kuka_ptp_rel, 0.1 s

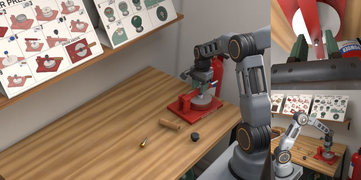R joints 31 25 101 0 53 -113, 453 -235 112, 0 0 -100, 99 -14 0, 39. Torso joints 501. Base. Camera -263 987 1068, 55 -60 -57, -74 -68 0

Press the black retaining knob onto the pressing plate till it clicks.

PTP_REL {A1 -0.54, A2 -2.08, A3 0.98, A4 -0.27, A5 1.15, A6 3.77}
